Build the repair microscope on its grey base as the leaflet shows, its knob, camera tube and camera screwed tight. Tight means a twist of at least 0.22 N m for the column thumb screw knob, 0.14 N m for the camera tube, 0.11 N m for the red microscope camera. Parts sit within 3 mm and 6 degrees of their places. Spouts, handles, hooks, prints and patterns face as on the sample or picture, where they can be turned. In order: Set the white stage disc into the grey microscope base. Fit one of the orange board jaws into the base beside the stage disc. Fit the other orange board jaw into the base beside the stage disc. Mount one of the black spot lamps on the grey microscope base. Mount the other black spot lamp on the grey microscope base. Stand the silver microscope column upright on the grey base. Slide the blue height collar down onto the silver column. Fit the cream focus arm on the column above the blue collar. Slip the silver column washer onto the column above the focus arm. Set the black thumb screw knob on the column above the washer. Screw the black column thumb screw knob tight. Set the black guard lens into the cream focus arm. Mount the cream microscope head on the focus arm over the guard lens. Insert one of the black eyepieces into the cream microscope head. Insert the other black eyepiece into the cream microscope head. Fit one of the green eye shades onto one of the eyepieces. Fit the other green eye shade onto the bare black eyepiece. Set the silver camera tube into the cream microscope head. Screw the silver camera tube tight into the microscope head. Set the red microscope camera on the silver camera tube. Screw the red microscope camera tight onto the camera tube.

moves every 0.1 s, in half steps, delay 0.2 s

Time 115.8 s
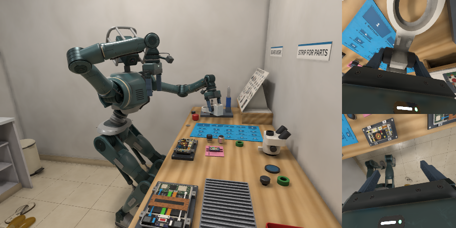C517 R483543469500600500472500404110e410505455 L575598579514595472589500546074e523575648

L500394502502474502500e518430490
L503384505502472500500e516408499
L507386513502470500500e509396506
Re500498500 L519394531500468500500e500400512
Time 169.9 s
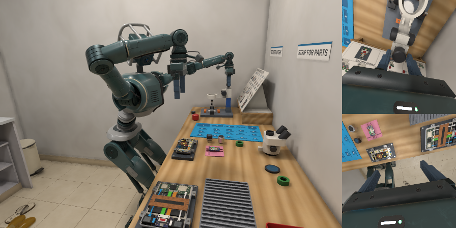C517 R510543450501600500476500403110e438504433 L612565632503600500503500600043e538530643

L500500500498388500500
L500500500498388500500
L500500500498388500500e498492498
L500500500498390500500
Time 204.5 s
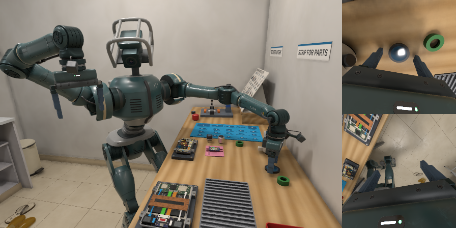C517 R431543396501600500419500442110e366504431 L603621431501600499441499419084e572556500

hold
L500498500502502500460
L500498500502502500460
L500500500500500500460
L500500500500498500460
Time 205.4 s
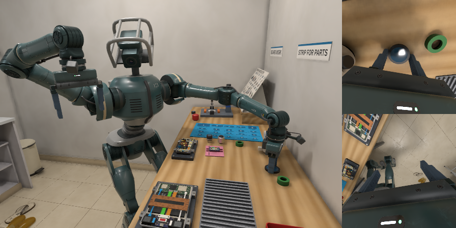C517 R431543396501600500419500442110e366504431 L602622431501600500440500420057e571557499

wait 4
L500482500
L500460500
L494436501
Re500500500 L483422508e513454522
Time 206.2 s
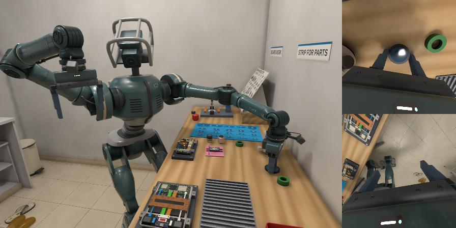C517 R432543396501600500419500442110e366504431 L603621431501600500440500420057e572556499

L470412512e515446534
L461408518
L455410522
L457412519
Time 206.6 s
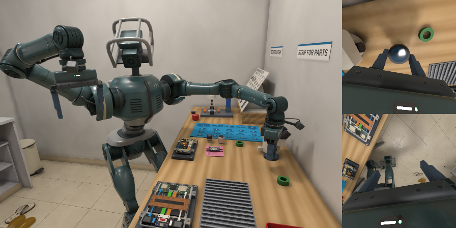C517 R431543396501600500419500442110e366504431 L599605432501600499440500420057e574547504

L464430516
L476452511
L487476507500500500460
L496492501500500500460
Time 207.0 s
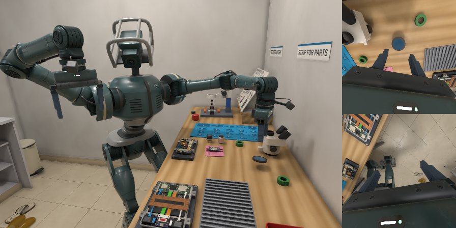C517 R431543396501600500419500442110e366505431 L590587436501600499440500420051e576539510

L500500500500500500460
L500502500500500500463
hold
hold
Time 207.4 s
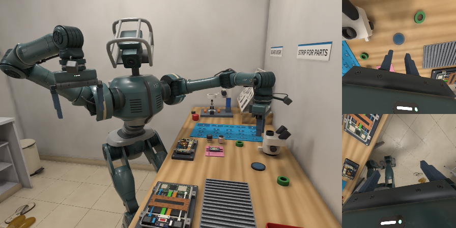C517 R431543396501600500419500442110e366505431 L589584437501600499440500420028e576537511

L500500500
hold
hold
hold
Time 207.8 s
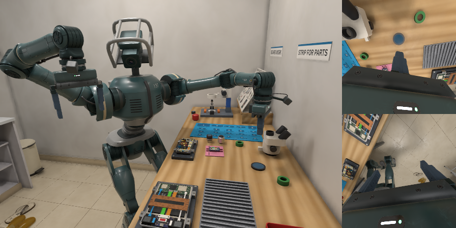C517 R431543396501600500419500442110e366505431 L589584437501600499440500420000e576537511

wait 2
L500516500500500500540
L502536500500500500540
L504560499500500500540
L504574499500500502540
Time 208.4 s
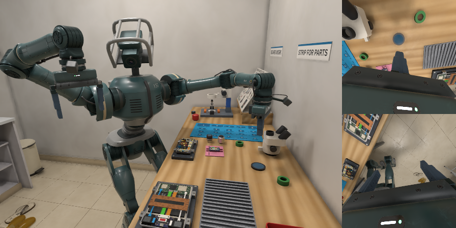C517 R431543396501600500419500442110e366505431 L589587437501600499440500420002e576538511

L504582499500500502540
L506578499500500500540
L504558499500500500540
L502536500498500500540
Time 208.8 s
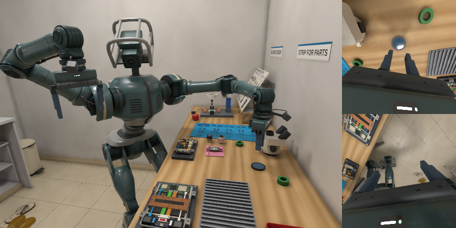C517 R431543396501600500419500442110e366505431 L590602437500600499440500420038e577544511

L500518500498500500533
L500510500
hold
L500502500
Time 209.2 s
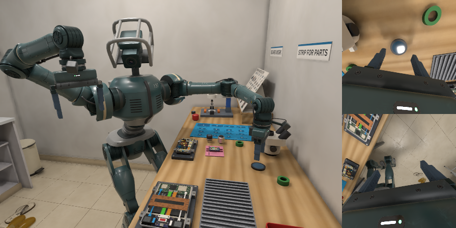C517 R431543396501600500419500442110e366505431 L590609437500600499440499420074e577549511

hold
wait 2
L500518502
L500538502502500500500
L500550502
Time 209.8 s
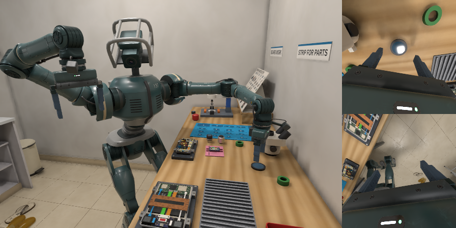C517 R431543396501600500419500442110e366505431 L590610436500600499440499420085e577549511

L500546498
L500538500
L500526500
L500514500
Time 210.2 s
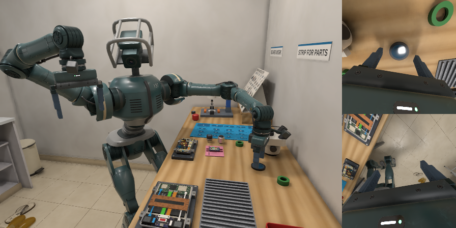C517 R431543396501600500419500442110e366505431 L590618437500600500440500420085e577553510

hold
hold
hold
L500500500500500500460
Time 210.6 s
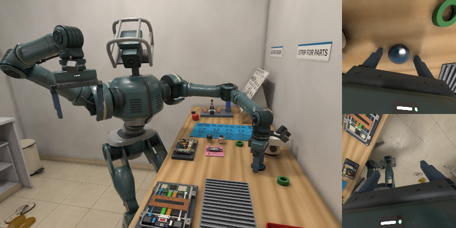C517 R431543396501600500419500442110e366505431 L590622437500600500440500420085e577555510

L500500500500500500460
L500500500500500500460
L500500500500500500460
L500500500500500500460
L500500500500500500460
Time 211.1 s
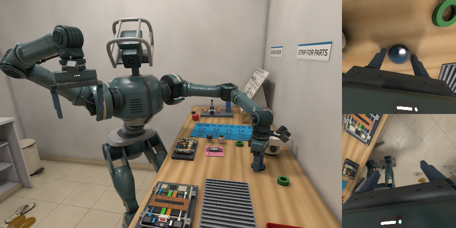C517 R431543396501600500419500442110e366505431 L590622437500600500440500420064e577555510

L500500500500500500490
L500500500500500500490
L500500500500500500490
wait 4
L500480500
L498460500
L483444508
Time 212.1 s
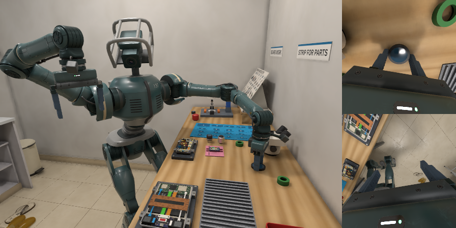C517 R431543396501600500419500442110e366505431 L590622437500600500440500420057e577555510

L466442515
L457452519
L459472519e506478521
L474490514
